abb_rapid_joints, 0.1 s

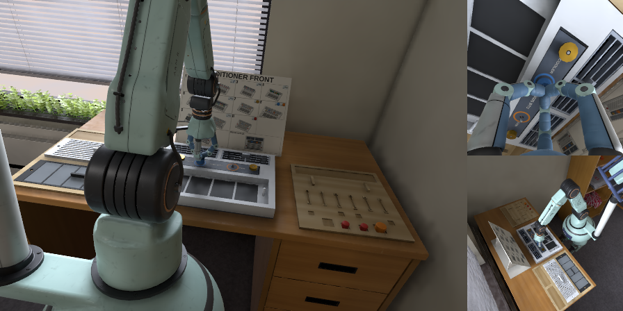R joints 2 17 123 3 30 -5, 371 -7 62, -1 2 -100, 100 1 -1, 0, tips 0 -8 133, 6 4 134, -7 3 133. Torso joints 193. Base. Camera -364 -177 562, 84 7 -54, 13 -99 7
MoveAbsJ [1.8,16.8,122.7,3.1,30.5,-4.8], vmax, fine, tool0;
g_MoveTo 0.0;
Set_thumb [0.0,-8.0,133.4];
Set_index [6.4,3.6,133.6];
Set_middle [-7.0,3.3,133.5];
Set_torso [193.5];
Set_base [0.0,0.0,0.0];

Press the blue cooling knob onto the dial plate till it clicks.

MoveAbsJ [1.8,18.0,122.8,3.2,29.3,-4.8], vmax, fine, tool0;
g_MoveTo 0.3;
Set_thumb [0.0,-2.0,130.4];
Set_index [-0.6,-0.4,128.6];
Set_middle [1.0,-0.7,128.5];
Set_base [-0.1,0.0,0.0];
